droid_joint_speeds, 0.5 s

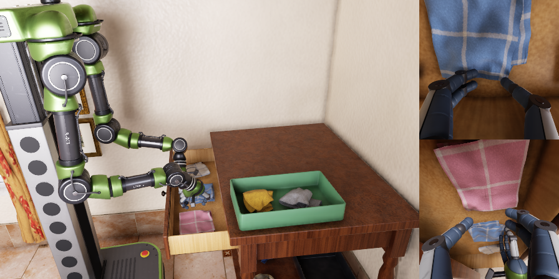R joints -13 -14 101 6 -42 -157, 434 -77 703, 3 37 -93, -100 8 0, 56, tips 0 -37 145, 12 36 146, -12 36 147. L joints -10 -6 86 37 -82 80, 396 104 642, 5 5 -100, -23 -97 -6, 40, tips 0 29 146, 12 -28 147, -12 -28 147. Torso joints 601. Base. Camera 363 -1187 1542, 12 89 -43, 99 -16 -5

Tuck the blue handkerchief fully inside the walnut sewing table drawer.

[0.00, 0.00, 0.00, 0.00, 0.00, 0.00, 0.55, 0.000, 0.000, 0.000, 0.000, 0.000, 0.000, 0.000, 0.000, 0.000, -0.04, 0.01, -0.02, -0.03, 0.01, 0.05, 0.68, 0.000, 0.000, 0.000, 0.000, 0.000, 0.000, 0.000, 0.000, 0.000, 0.000, 0.000, 0.000, 0.000]
